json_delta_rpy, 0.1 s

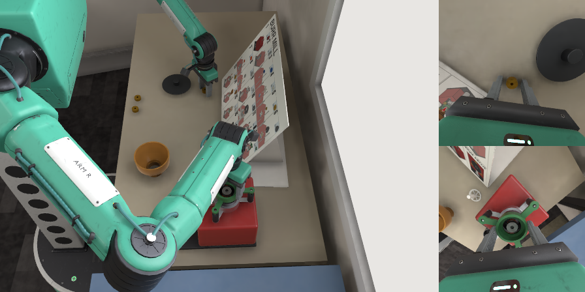R 499 -219 936, 0 -1 -100, 82 -58 0, 67. L 445 334 753, -1 -1 -100, -51 86 0, 41. Base. Camera 457 -802 1887, 2 61 -79, 100 -3 0

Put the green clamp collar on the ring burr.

{"right": {"position": {"x": -0.1, "y": 0.0, "z": -2.1}, "rotation": {"roll": -0.1, "pitch": 0.1, "yaw": 0.5}, "grip": 0.51}}
